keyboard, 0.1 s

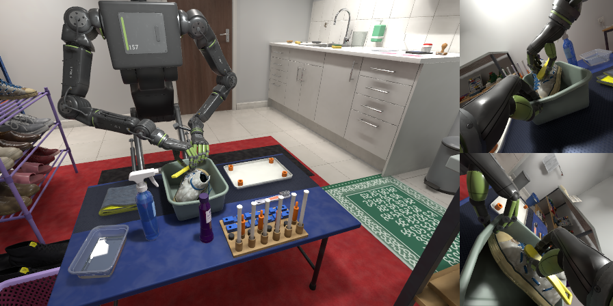R -170 496 823, 30 93 -23, 95 -26 17, 13, tips 22 36 123, 17 66 125, 4 62 124, -12 56 120, -27 59 109. L -164 535 935, -6 82 -57, -37 51 78, 0, tips 16 -40 123, 20 -54 125, 4 -57 126, -12 -60 121, -27 -74 109. Base. Camera 631, 0 47 88, 100 0 0

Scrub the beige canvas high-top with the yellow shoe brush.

R> a1 r3 s1 x13 L> x1
